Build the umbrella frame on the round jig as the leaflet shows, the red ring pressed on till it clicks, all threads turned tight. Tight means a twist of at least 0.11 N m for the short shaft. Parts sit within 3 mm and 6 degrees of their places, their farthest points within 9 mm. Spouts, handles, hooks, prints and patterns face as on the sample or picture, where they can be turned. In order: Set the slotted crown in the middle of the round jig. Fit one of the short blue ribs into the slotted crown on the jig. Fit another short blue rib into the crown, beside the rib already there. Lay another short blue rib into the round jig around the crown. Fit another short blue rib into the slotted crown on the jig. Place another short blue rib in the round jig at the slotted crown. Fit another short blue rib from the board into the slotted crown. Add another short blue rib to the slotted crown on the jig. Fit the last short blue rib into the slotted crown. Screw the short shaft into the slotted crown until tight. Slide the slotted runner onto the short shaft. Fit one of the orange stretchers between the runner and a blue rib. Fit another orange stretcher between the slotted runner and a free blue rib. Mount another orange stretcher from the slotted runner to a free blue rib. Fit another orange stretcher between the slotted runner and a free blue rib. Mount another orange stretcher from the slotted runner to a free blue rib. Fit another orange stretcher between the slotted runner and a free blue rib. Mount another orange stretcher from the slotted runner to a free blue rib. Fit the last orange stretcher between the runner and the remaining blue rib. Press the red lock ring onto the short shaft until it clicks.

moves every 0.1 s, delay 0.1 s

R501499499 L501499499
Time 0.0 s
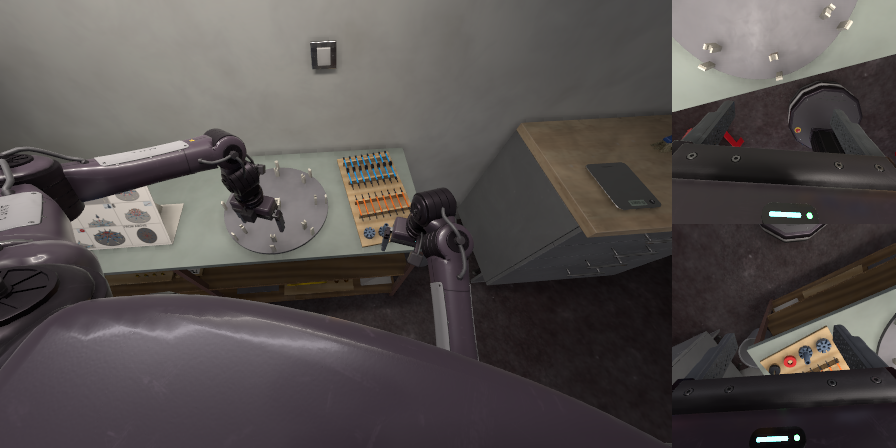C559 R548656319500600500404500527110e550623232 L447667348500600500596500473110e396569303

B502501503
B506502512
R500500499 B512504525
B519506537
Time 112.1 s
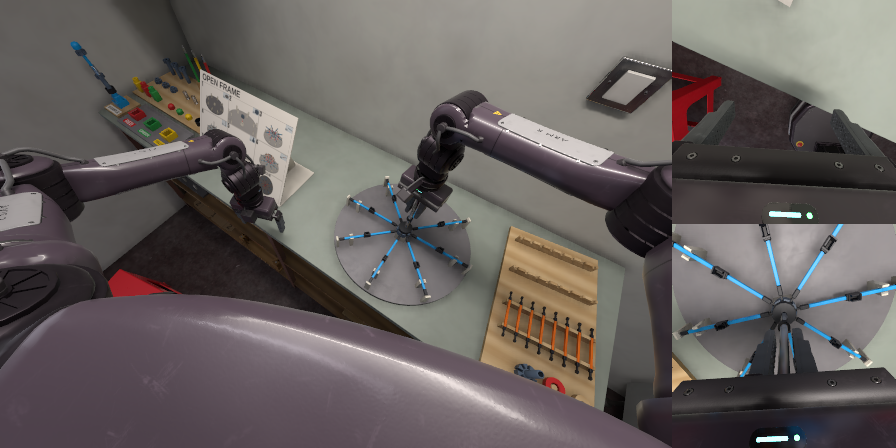C559 R553644343500600500428500570018e595557286 L447667348500600500596500473110e396569303

R500500498500487500500e497491503
R500499499500472500500e495479504
R501498499500457500500
R501498499500449501500e496485504
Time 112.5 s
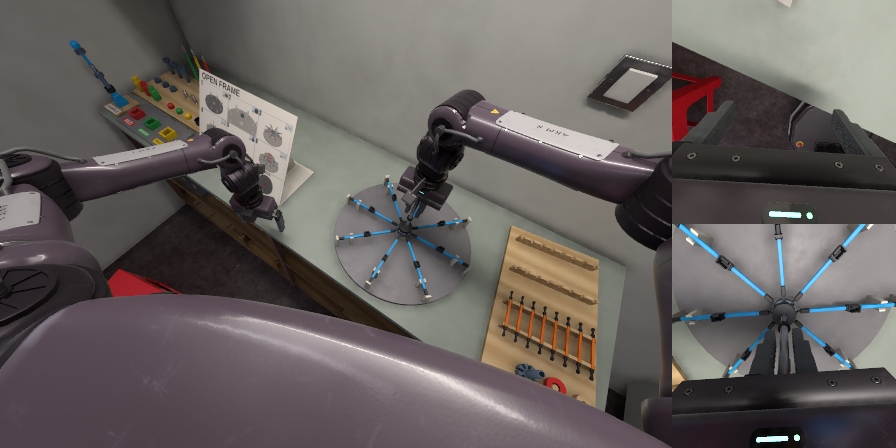C559 R553643343501600500414501551018e594552287 L447666348500600500596500473110e395568302

R501500498500446501500
R501499499501445500500
R500499499500444500500e493486504
R500499498500444500500
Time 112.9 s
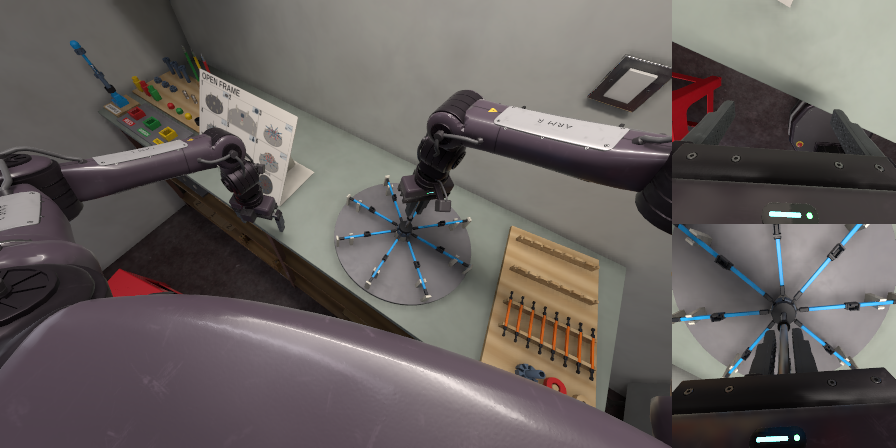C559 R553643343500600500403500474018e594546287 L447666348500600500596500473110e396568302

R501499498500445500500
R501500498500444500500
R501499499500444500500
R501499499500445500500
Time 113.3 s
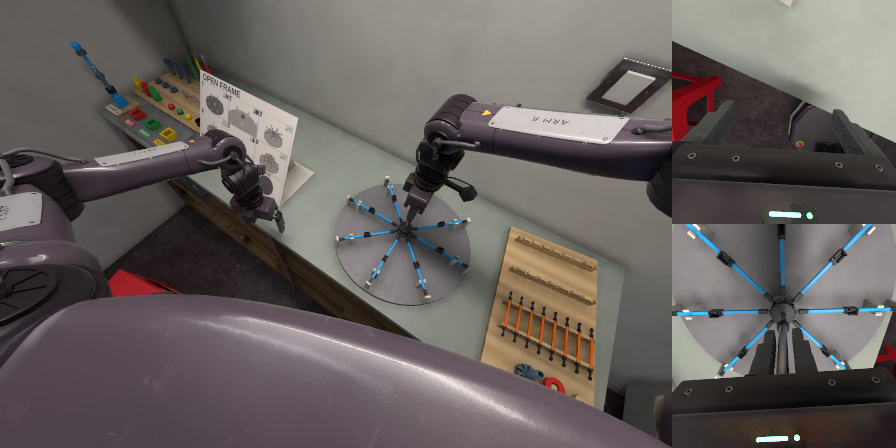C559 R553644343500600500456500410018e591541288 L447667348500600500596500473110e396569303

R500499499500445500500
R500500498500444501500
R501499498500444501500e496496501
R501499499500445500500e498502501
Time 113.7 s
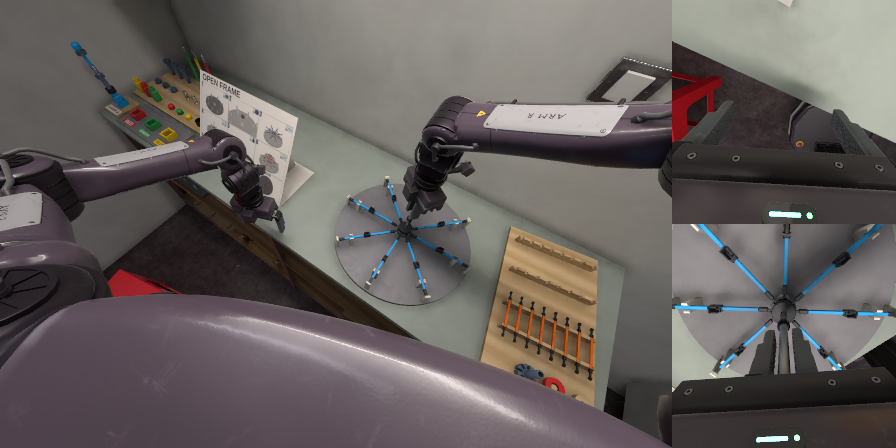C559 R553644343500600499538499407018e589536289 L447667348500600500596500473110e396569302

R501499499500445500500e498502501
R501500499500444500500e498501501
R501499498500444500500e498501501
R500499498500444500500e499503501
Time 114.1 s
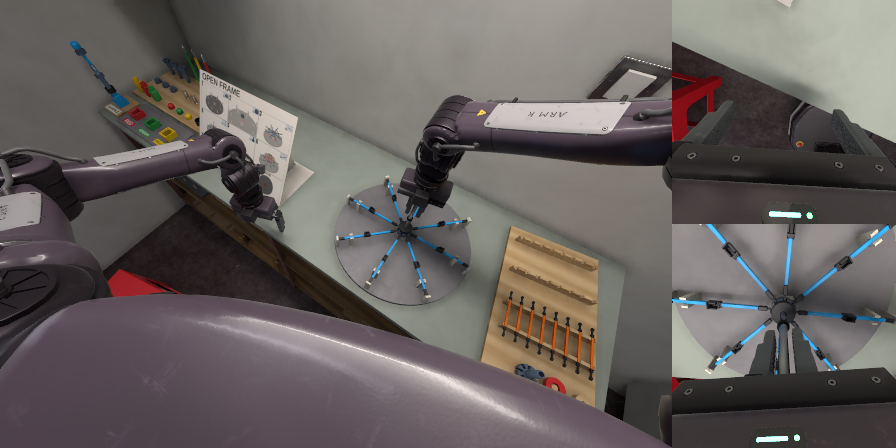C559 R553643343500600499594499467018e588535289 L447667348500600500596500473110e396569302

R500499499500444501500e499502501
R501500499500445501500e498500501
R502500499500445500500e498501501
R500499498500444500500e498501501
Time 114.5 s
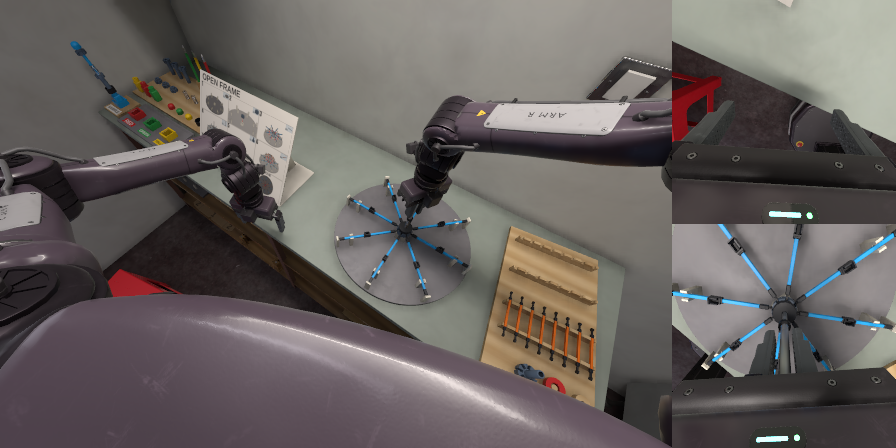C559 R553644343500600499588500548018e588535289 L447667348500600500596500473110e396569302

R500499499500444500500e498501501
R501499499500444500500e498501501
R501500498500444500500e499503501
R500500498500444501500
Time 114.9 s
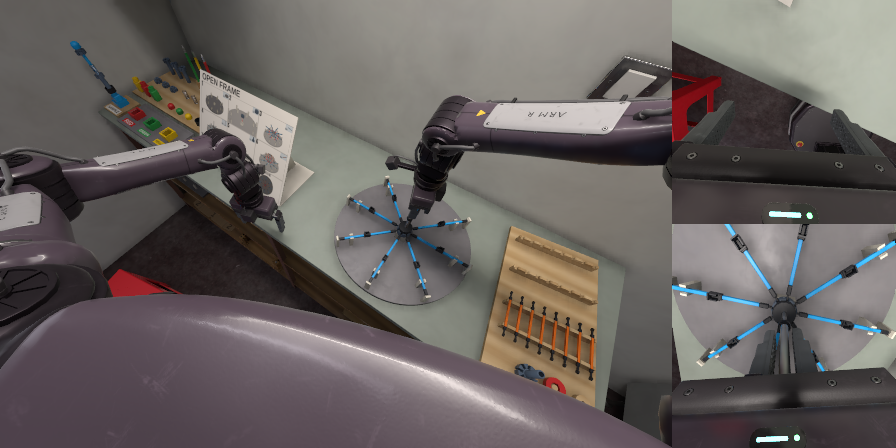C559 R553643343501600500522500598018e588535289 L447667348500600500596500473110e396569302

R500500499500445501500
R500499499500447500500
R501499498500452500500
R501499499500466500500e487488502
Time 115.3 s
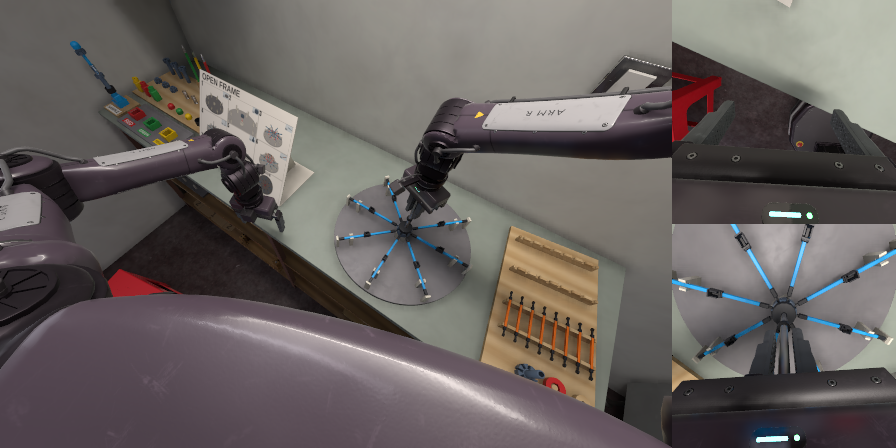C559 R553644343500600500443500582018e586531289 L447666348500600500596500473110e396569302

R501499499500481500482e484486502
R501499499500492500500
R501499498
hold
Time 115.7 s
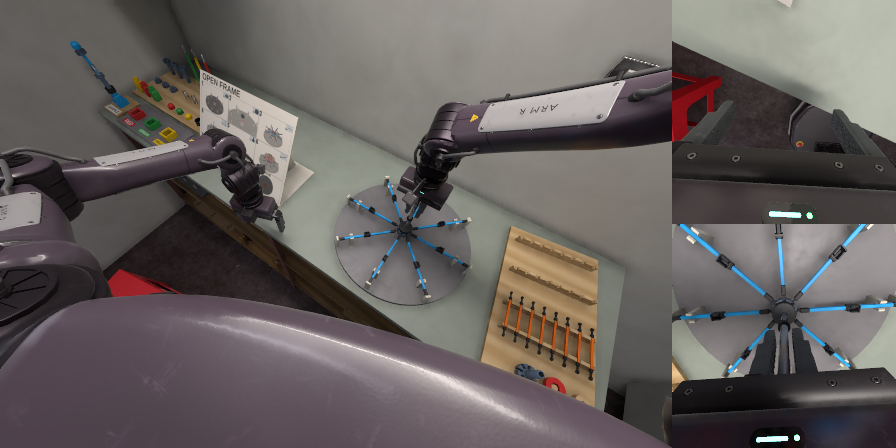C559 R553644343500600500418500557018e581526290 L447667348500600500596500473110e396569302

R501499499500500500500
hold
hold
hold
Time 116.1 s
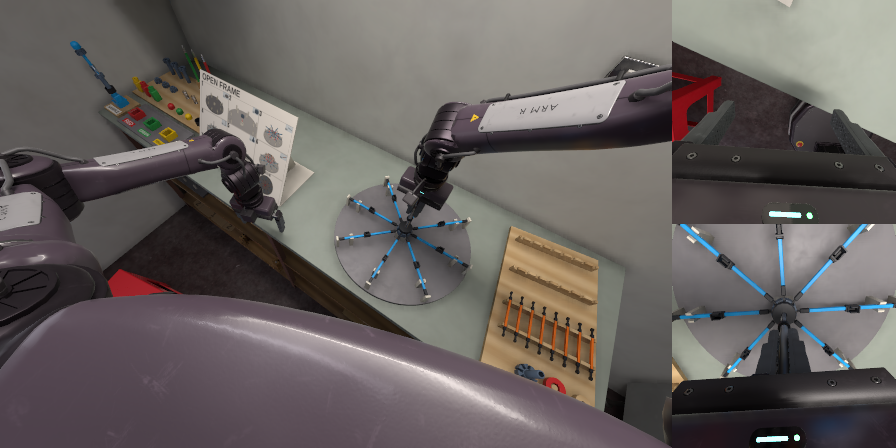C559 R553644343500600500418500557009e581526290 L447667348500600500596500473110e396569302

R501499498501505500500
R501499498501513500500
R501499499500529500500
R501499499500543500500
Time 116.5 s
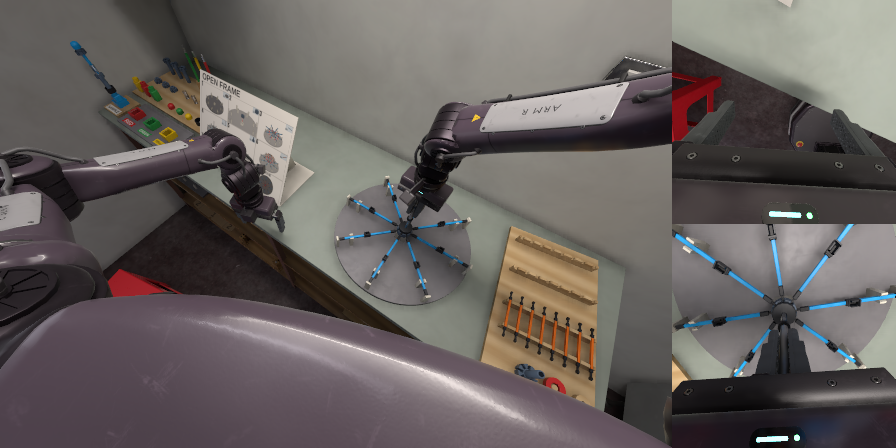C559 R553644343500600500427500568009e582526289 L447667348500600500596500473110e396569302

R501499499500551500500e513520500
R501500498500554500500
R501500498500555500500
R501499498500556500500
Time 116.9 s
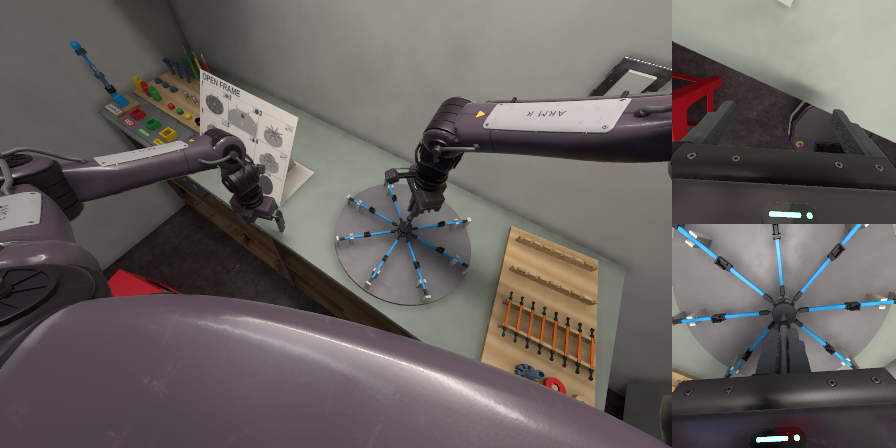C559 R553644343500600500496500600009e587533289 L447667348500600500596500473110e396569302

R501499498500556500500
R501500498500556500500
R501500498500555500500
R501499498499555500500e500512501
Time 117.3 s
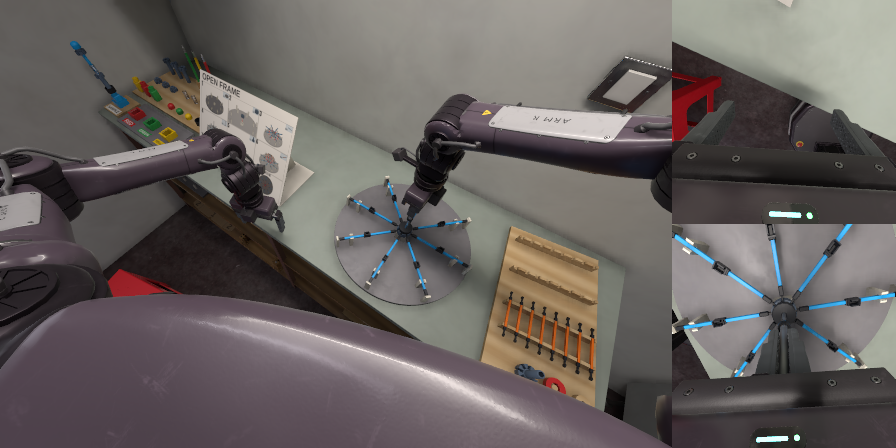C559 R553644343500600500573500569009e592540288 L447667348500600500596500473110e396569302

R501499498499556500500
R500499498499556499500
R500500497499555500500e499511501
R501500497500556500500e498503501 Le503500503
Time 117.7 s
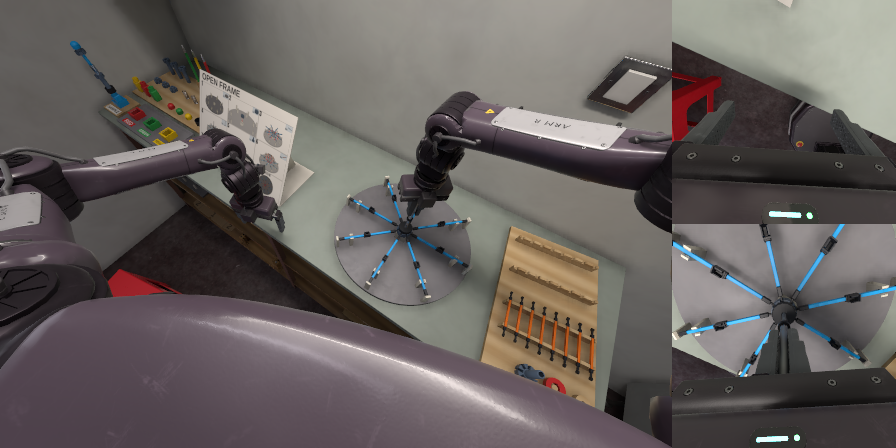C559 R553644343500600500600500492009e593546287 L447667348500600500596500473110e396569302

R501499497500556500500e497502502 Le503501503
R500499498499555500500e496502503
R500499498499555500500e496503503
R500499498499556500500e496501503
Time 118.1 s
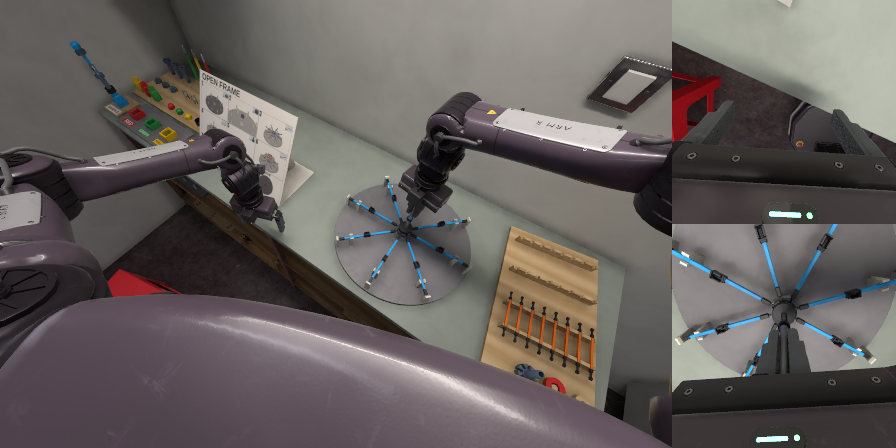C559 R553644343500600500560500420009e594547287 L447667348500600500596500473110e396568302

R500499498500556501500e497502502 Le502501502
R500499498500556501500e497501502 Le502501502
R500499498500556501500e497500502 Le502501502
R500499498500555500500e497502501
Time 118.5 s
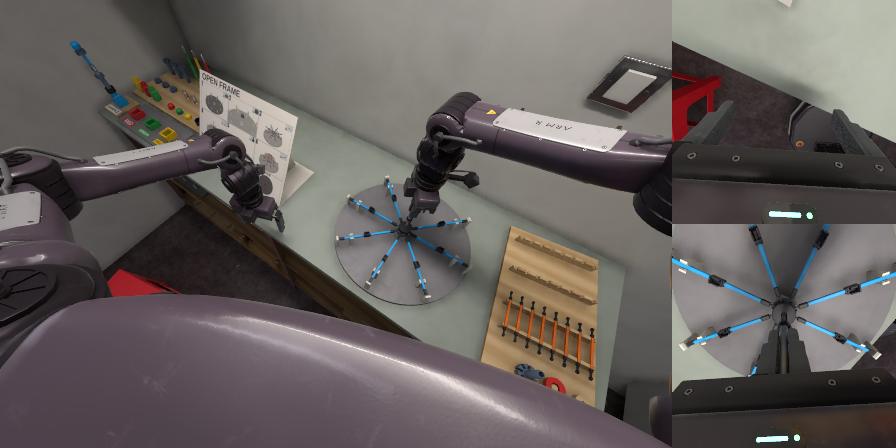C559 R553644343500600500480500402009e594547287 L447667348500600500596500473110e395568303

R500499498500555500500e498502502
R500499499500556501500e498502501
R501499499500556501500e498501501 Le503500503
R501499499500556501500e499503501
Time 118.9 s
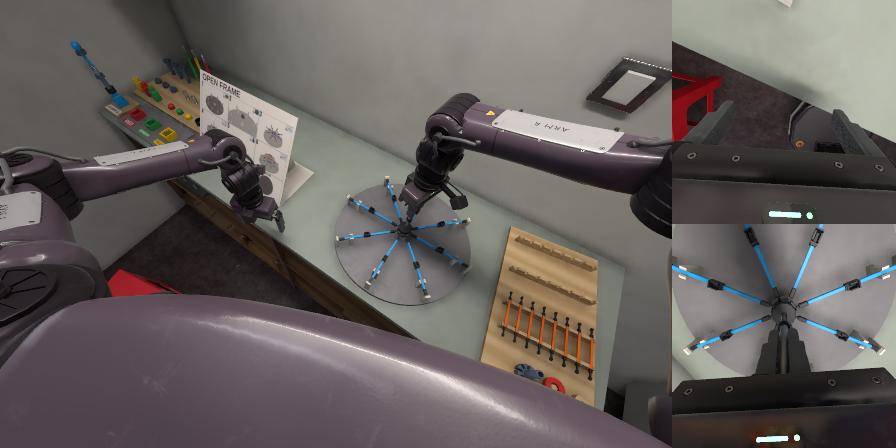C559 R553644343500600500413500450009e594548287 L447667348500600500596500473110e396569303

R500499499500556500500e497502502
R500499499500556500500e497502501
R501499498501553500500
R501499498501549500500
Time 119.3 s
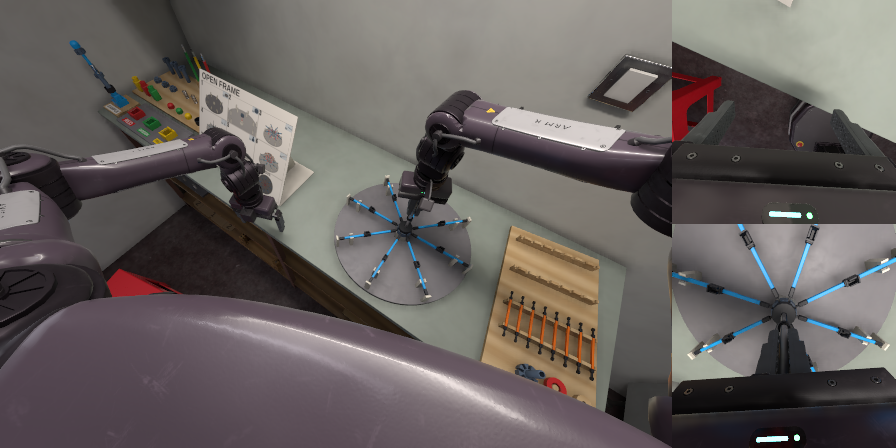C559 R553643343501600500405501531010e594547287 L447666348500600500596500473110e396568303

R501499499500535500500e500515498
R501499499500520501500e501524497
R501499498500510501500
hold
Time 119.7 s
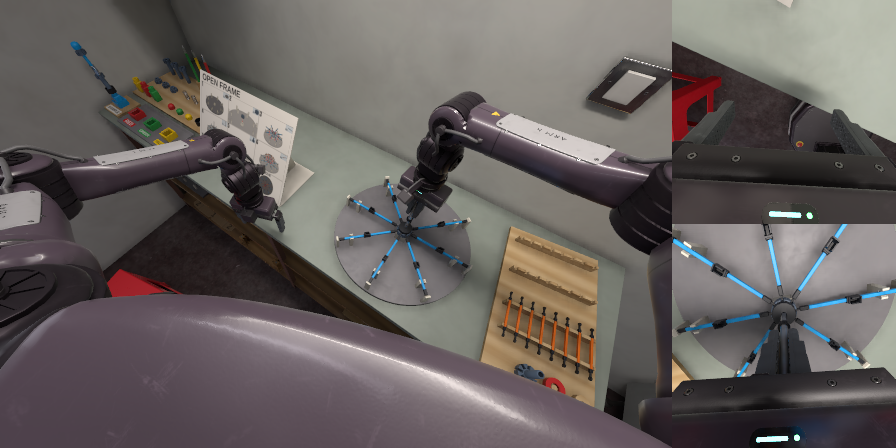C559 R553644343500600500427500569010e595556286 L447667348500600500596500473110e396568303

hold
hold
R500500499500500500527
hold
hold
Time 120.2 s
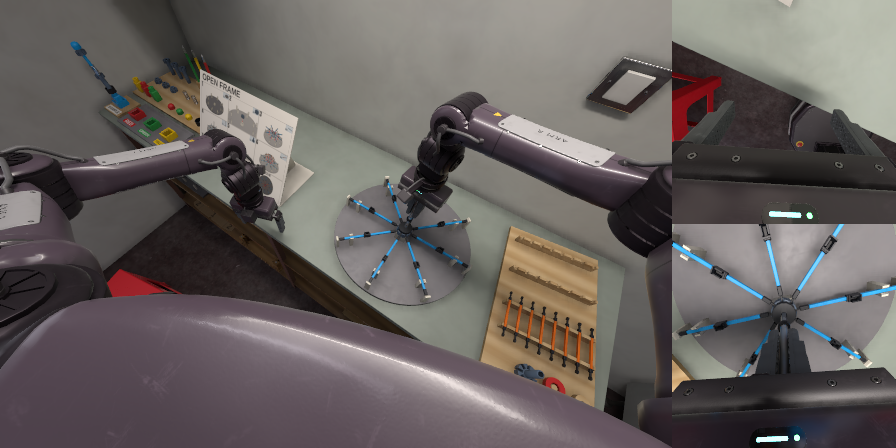C559 R553644343500600500428500569009e595557286 L447667348500600500596500473110e396568303

hold
hold
R501499498
hold
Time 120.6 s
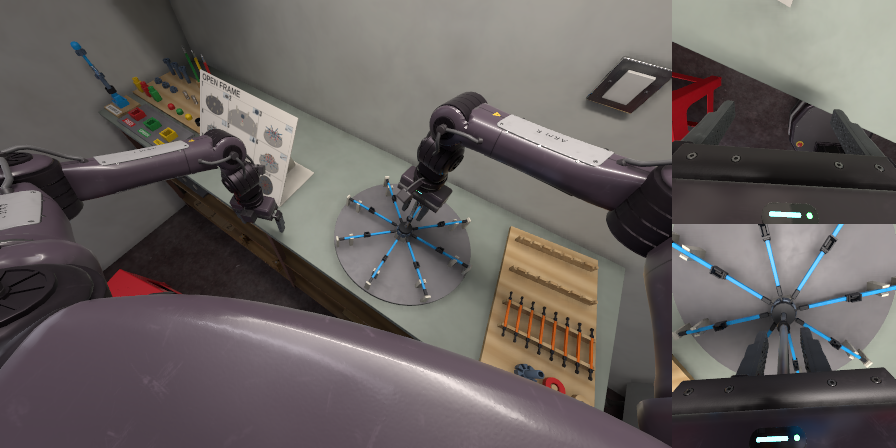C559 R553644343500600500428500569036e595557286 L447667348500600500596500473110e396568303

hold
R501496499500499500500
R500492499500497500500
R500480499500492500500e499484502
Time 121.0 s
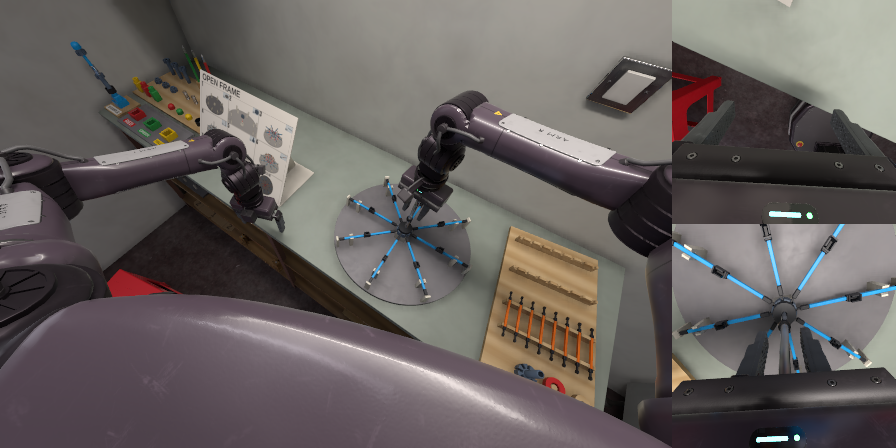C559 R553643343500600500427500569036e595557286 L447667348500600500596500473110e396568303

R501463498500486500500e500463502
R502453496500481500500e500451499
R504454493500477500500e500450495
R511469483500474500500e507458488
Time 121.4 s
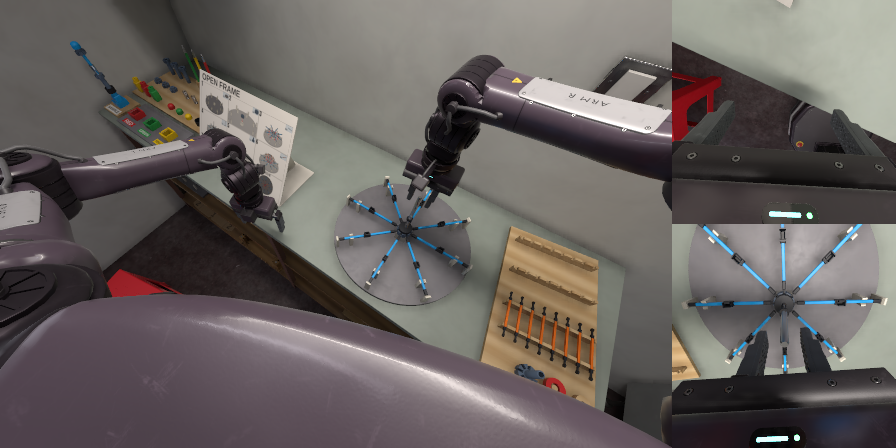C559 R554627343500600500413500550036e596542285 L447667348500600500596500473110e396568303

R520489470500471500500e520475480
R528507458500471500500e531492473
R534516450500474500500e537502467
R537519445499477500500e537504462
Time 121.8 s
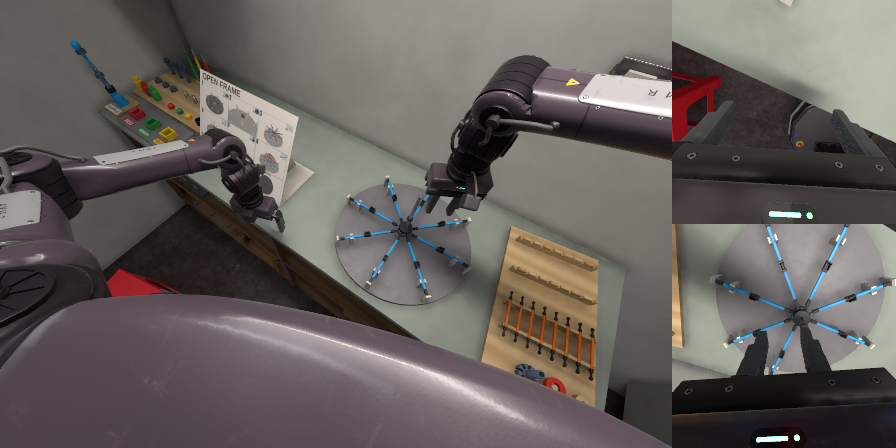C559 R563624329500600501400500509036e605530276 L447667348500600500596500473110e396568303

R536520444499478500500
R535520444500478500500
R536520444500477500500
R537520444500477500500
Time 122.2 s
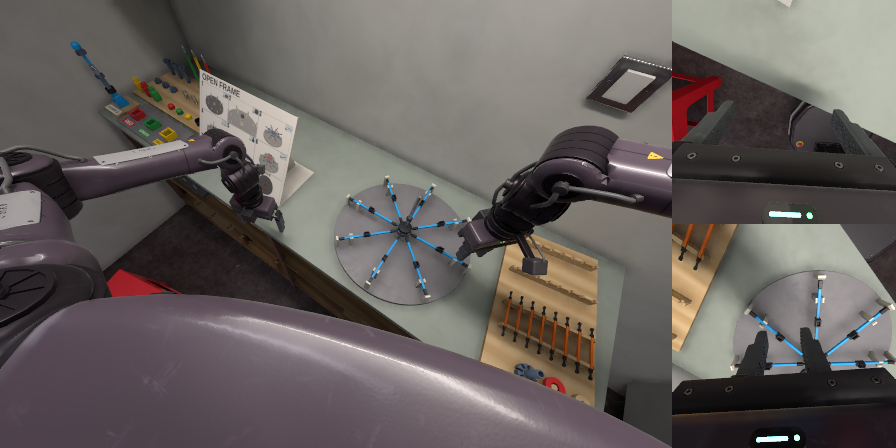C559 R578633305500600500403500475036e621533256 L447667348500600500596500473110e396568303

R536520444500478500500e521524437
R536520444500478500500e514529432
R536520444499477500500e507529426
R536520444500477500500e496526424
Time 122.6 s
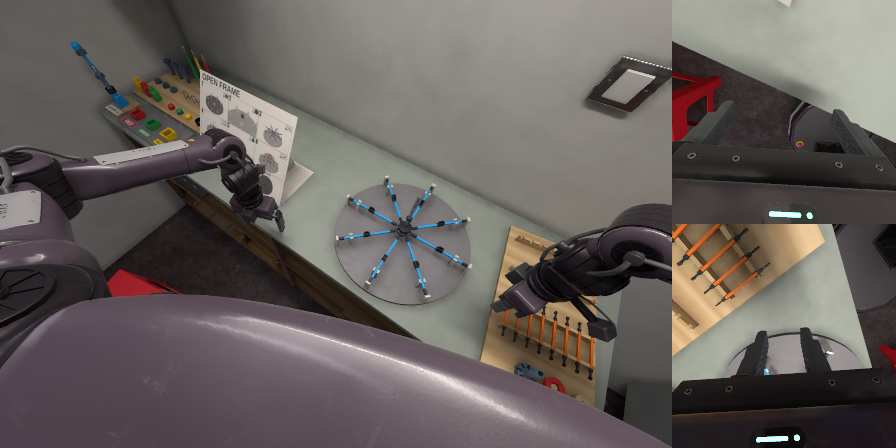C559 R594642281499600500417500444036e631543227 L447666348500600500596500473110e395568303

R536520444500478499500e487519426
R533521448500478499500e482507438 Le501503500
R530524453500480499500
R524524464500484499500
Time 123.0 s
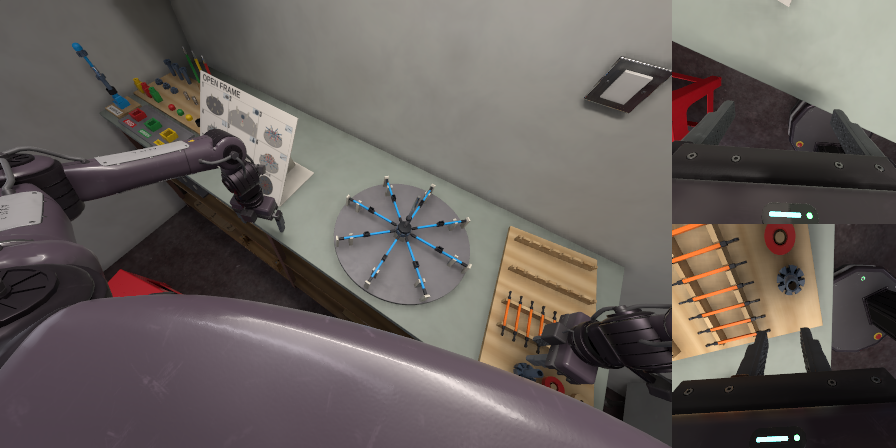C559 R609652258499600500440500420036e625551195 L447667349500600500596500473110e395568304

R514522480500490500500
R506517490499495500500
R502507496
hold
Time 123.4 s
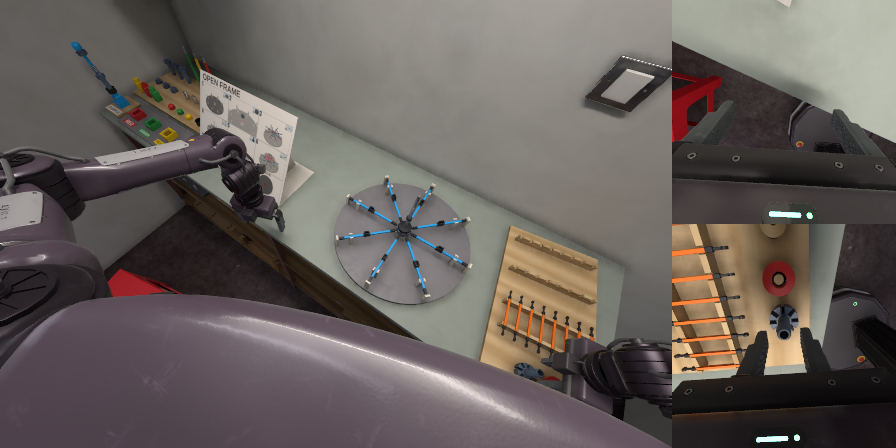C559 R614660250499600499451499413036e622550188 L447666349500600500596500473110e395569304

R499499499
hold
R498501500
R498504500501500500500
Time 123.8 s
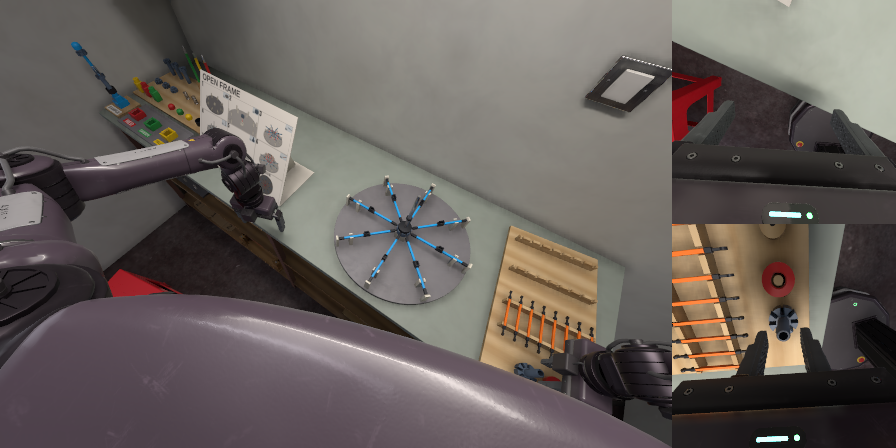C559 R614660249500600500451499413036e622550188 L447666349500600500596500473110e396569304

R498510500
R499517500
R499520500e509499520
R499519500e509498521
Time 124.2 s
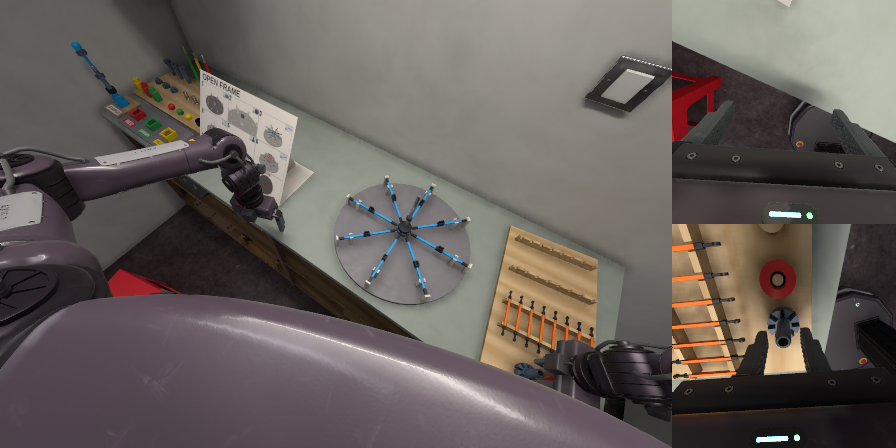C559 R614666250500600500451500413036e624550191 L447666349500600500596500473110e396569304

R499513499e506499515
R499505499
R499501499501500500464
hold
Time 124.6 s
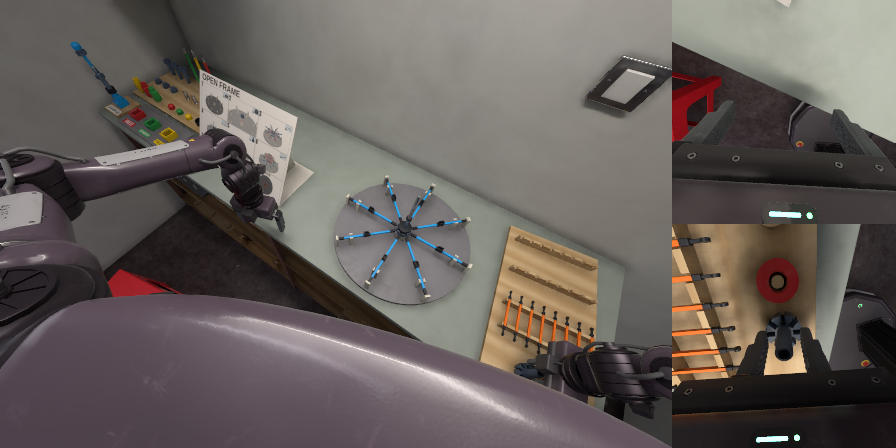C559 R614671250499600500451500413036e626550196 L447667348500600500596500473110e395569303

hold
hold
hold
hold
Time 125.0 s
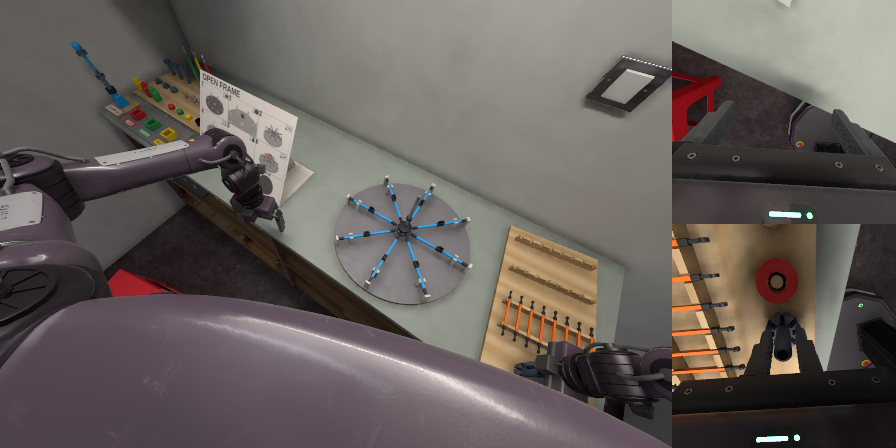C559 R614671250499600501451500413018e626550196 L447666349500600500596500473110e396569304

hold
hold
R500495499
R500489499
R497481503500499500500
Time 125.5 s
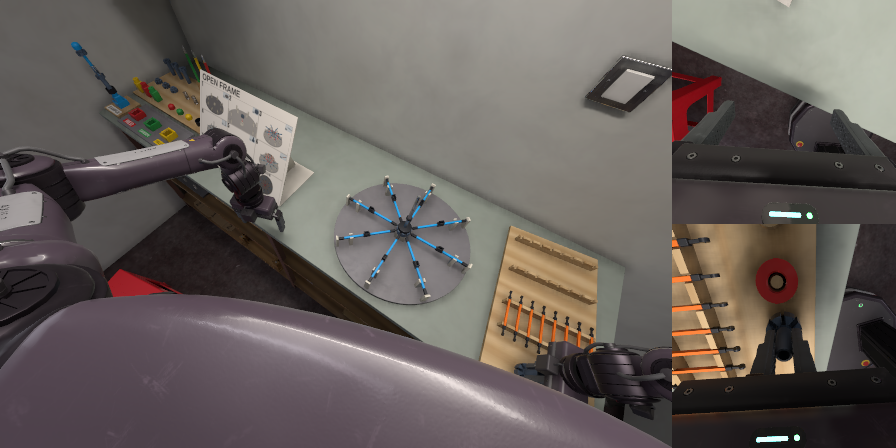C559 R614671250499600501451500413017e626549195 L447666349500600500596500473110e395569303

R493474509500498499500
R486469519500496500500
R478467533499493500500
R471464544499491500500
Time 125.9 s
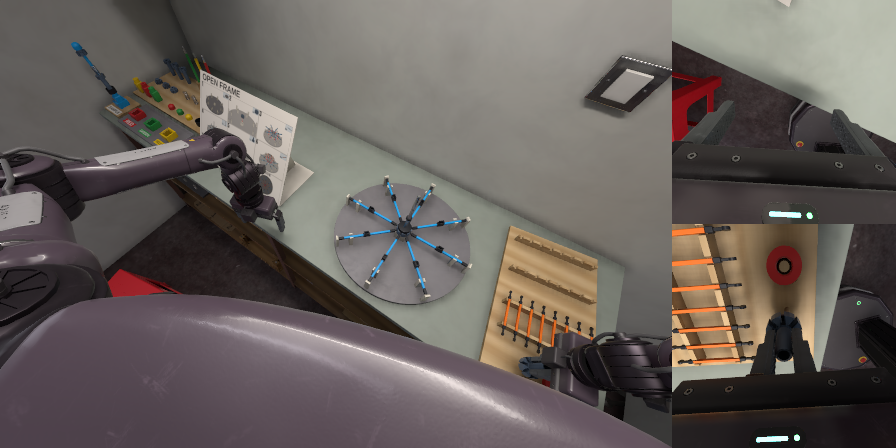C559 R611660254500600501454501411017e625549193 L447666349500600500596500473110e396569304

R466461550500490500500
R464459553500489500500
R464458553500489500500
R464458552500489500500e499486572 Le501500501
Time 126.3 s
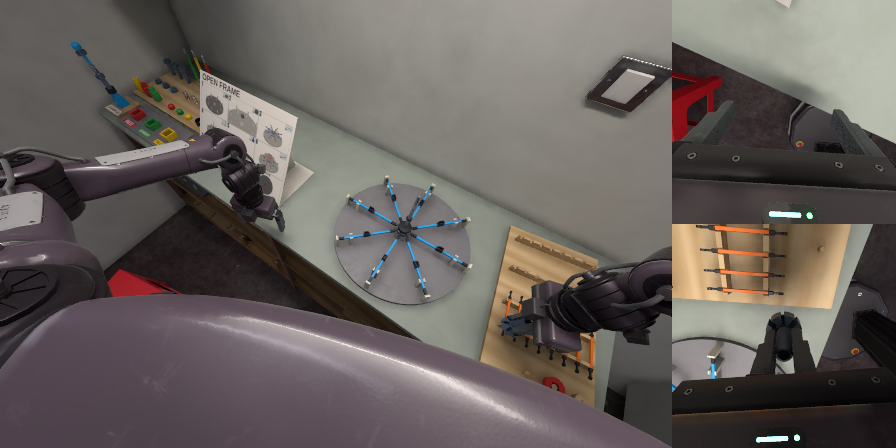C559 R597643276500600501468500405017e630550214 L447667349500600500596500473110e395569303

R463459552500489500500e491470572
R464460553500490500500e481456570
R464461553500490500500e471447563
R464467553500489501500e461446557
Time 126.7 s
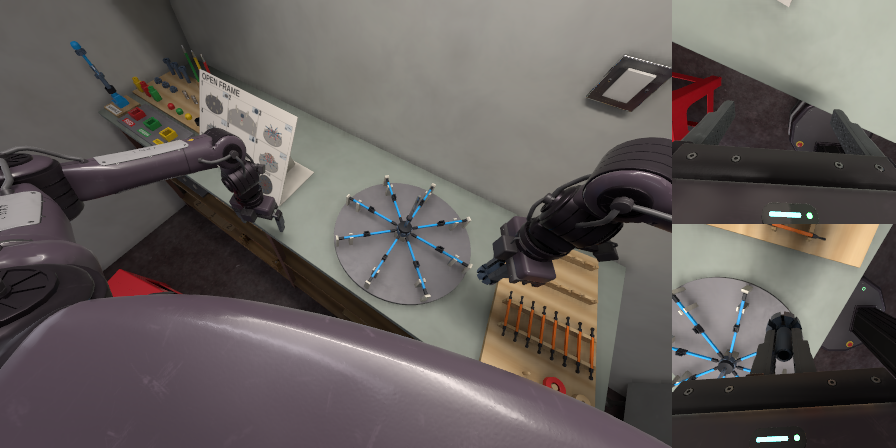C559 R582625299500600500484500401017e627538245 L447666348500600500596500473110e395568303

R465477552500489500500e459463551
R466487552501489500500e458483549
R465495552501489500500
R467500549501490501500
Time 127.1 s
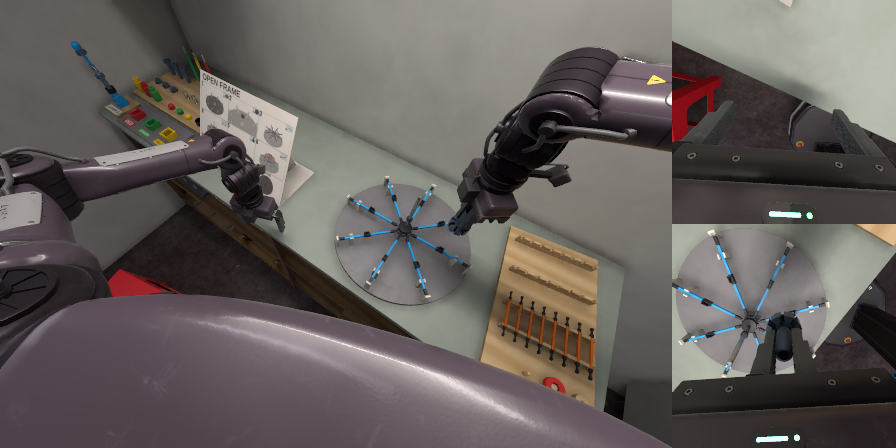C559 R567615323500600499500499400017e610522268 L447667348500600500596500473110e396569303

R472503542501491501500
R480505530501493500500
R489507516501496500500
R496506505501498500500
